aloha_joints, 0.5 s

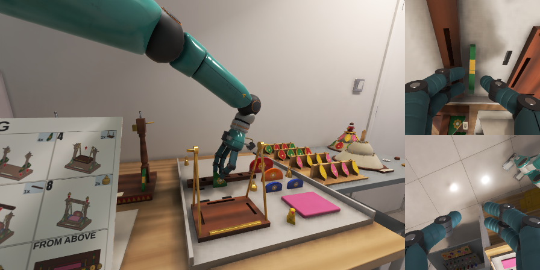R joints 5 146 -4 104 -35 70 55, 363 -407 327, 1 1 -100, -65 76 0, 29, tips 0 -24 145, 12 23 146, -12 23 147. L joints 102 47 -120 61 -59 82 -99, 511 326 74, -33 19 -92, -52 -85 1, 20, tips 0 19 146, 12 -18 146, -12 -18 146. Torso joints 477. Base. Head 46 11. Camera 173 67 285, 68 70 -20, 72 -70 0
[1.784, 0.823, -2.098, 1.060, -1.027, 1.423, -1.731, 0.15, 0.000, 0.019, 0.146, 0.012, -0.018, 0.146, -0.012, -0.018, 0.146, 0.086, 2.552, -0.072, 1.813, -0.607, 1.229, 0.968, 0.23, 0.000, -0.024, 0.145, 0.012, 0.023, 0.146, -0.012, 0.023, 0.147, 0.477, 0.000, 0.000, 0.000, 0.798, 0.200]

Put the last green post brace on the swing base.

[1.747, 0.809, -2.095, 1.047, -1.038, 1.393, -1.730, 0.16, 0.000, 0.019, 0.146, 0.012, -0.018, 0.146, -0.012, -0.018, 0.146, 0.087, 2.552, -0.073, 1.814, -0.607, 1.229, 0.968, 0.24, 0.000, -0.024, 0.146, 0.012, 0.023, 0.146, -0.012, 0.023, 0.147, 0.477, 0.000, 0.000, 0.000, 0.796, 0.200]
